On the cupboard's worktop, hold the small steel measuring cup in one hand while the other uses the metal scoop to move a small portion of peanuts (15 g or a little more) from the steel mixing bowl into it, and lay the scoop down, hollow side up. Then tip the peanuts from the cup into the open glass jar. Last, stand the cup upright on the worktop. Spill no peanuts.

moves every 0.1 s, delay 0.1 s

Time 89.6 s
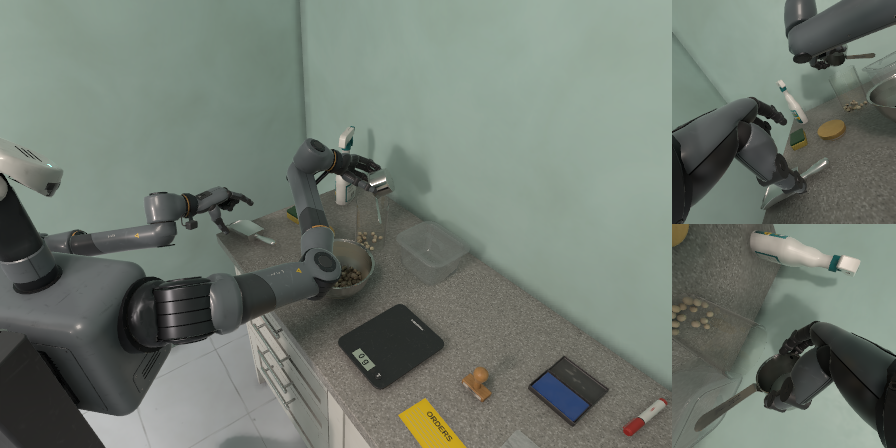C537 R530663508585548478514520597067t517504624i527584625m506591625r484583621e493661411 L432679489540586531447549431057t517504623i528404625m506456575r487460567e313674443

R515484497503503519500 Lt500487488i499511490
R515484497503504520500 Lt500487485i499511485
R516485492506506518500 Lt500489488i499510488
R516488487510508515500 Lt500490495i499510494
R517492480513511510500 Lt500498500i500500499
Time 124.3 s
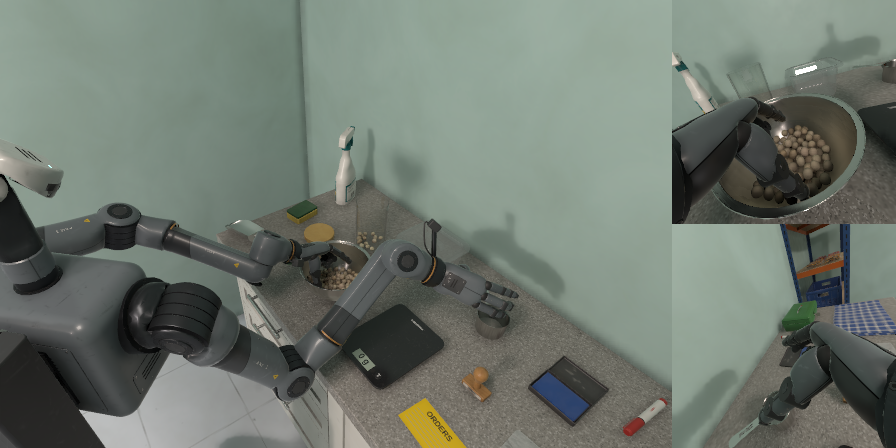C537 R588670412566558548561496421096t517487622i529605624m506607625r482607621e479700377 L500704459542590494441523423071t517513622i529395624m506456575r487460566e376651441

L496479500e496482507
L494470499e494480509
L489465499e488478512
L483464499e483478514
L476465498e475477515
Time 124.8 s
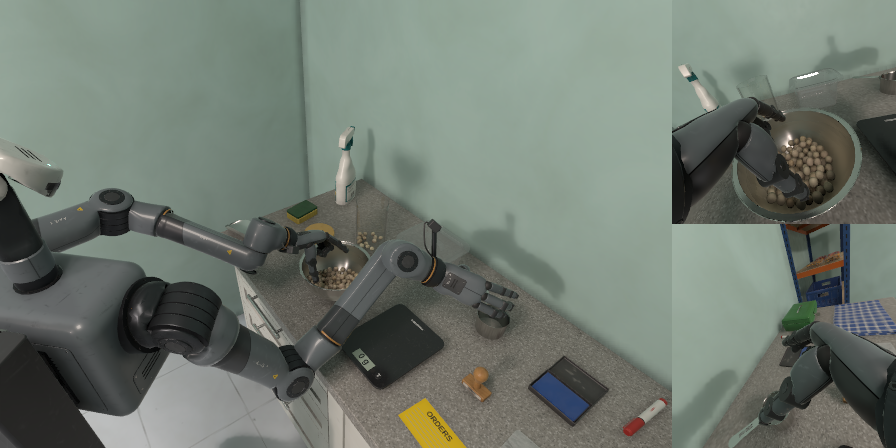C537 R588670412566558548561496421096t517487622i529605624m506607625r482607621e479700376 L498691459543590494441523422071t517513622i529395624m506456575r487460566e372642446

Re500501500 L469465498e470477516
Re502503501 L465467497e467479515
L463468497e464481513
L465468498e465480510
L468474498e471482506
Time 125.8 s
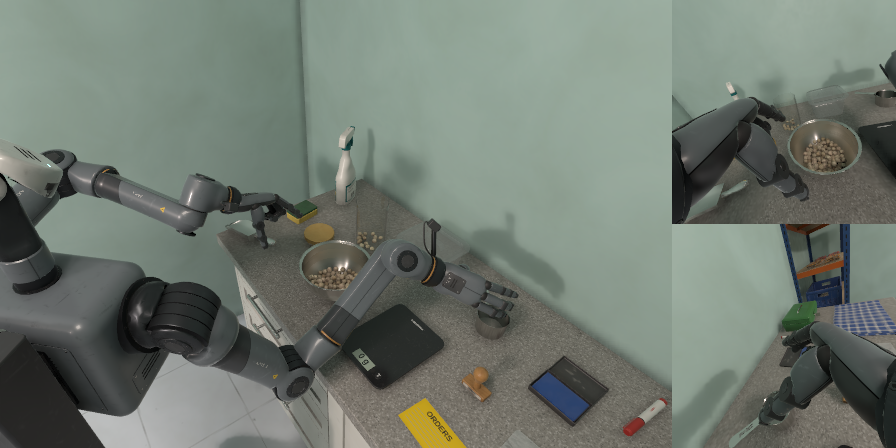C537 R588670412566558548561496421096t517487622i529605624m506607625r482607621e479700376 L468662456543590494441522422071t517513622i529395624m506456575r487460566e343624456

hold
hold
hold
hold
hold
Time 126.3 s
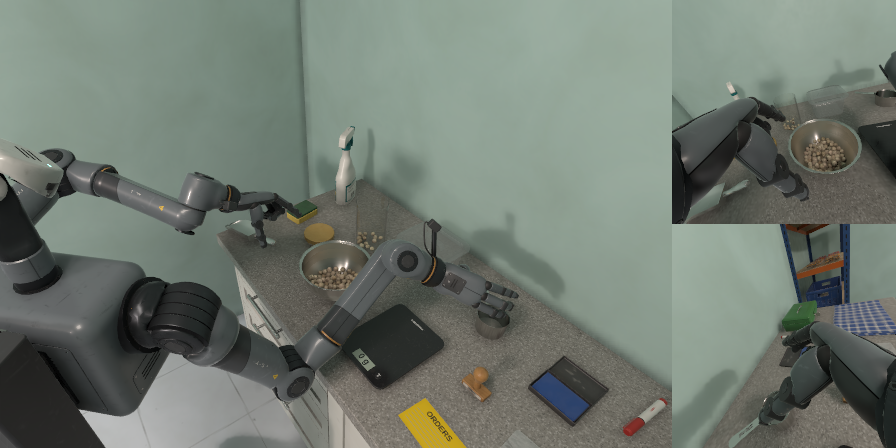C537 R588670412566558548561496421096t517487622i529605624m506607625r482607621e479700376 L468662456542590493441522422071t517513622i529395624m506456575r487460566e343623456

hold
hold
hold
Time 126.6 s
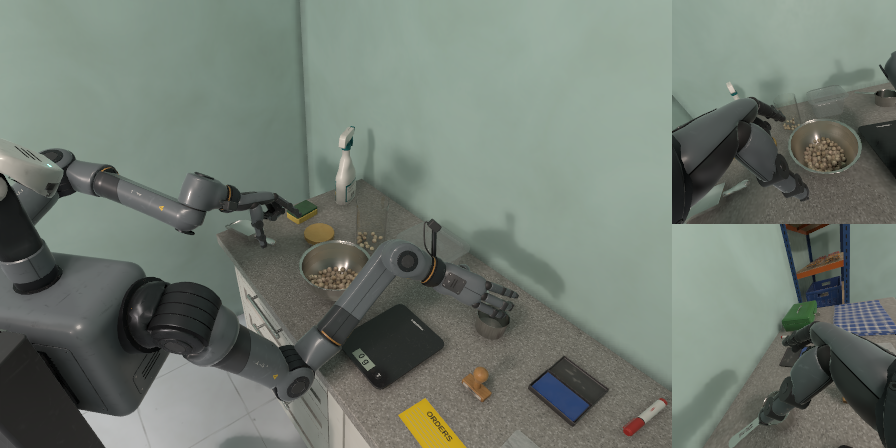C537 R588670412566558548561496421096t517487622i529605624m506607625r482607621e479700376 L468662456542590493441522422071t517513622i529395624m506456575r487460566e343623456

hold
hold
hold
hold
hold
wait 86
done
